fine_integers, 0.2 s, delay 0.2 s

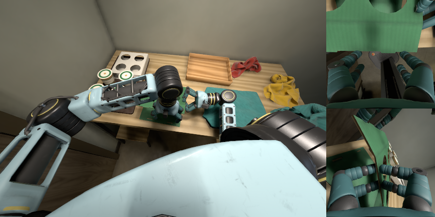R 375 -219 923, 42 89 -17, 55 -11 83, 0, tips 19 -9 108, 19 5 103, -19 9 103, -19 -6 104. L 305 -120 953, 5 -4 -100, -54 -84 0, 80, tips 18 48 131, 19 -48 131, -19 -47 131, -19 48 131. Base. Camera 114 -26 1387, 46 -18 -87, -37 -93 0
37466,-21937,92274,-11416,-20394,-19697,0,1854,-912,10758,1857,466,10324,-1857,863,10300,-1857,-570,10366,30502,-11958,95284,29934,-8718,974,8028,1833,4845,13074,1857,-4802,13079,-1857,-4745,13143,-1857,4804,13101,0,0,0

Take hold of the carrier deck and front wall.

36817,-21371,91868,-11347,-20546,-19343,0,1859,-50,9904,1857,-279,9646,-1857,-326,9592,-1857,383,9571,31966,-12756,90116,29830,-8395,1836,7542,2221,4841,13083,1857,-4286,13159,-1857,-4776,13140,-1857,4807,13095,1,2,-1
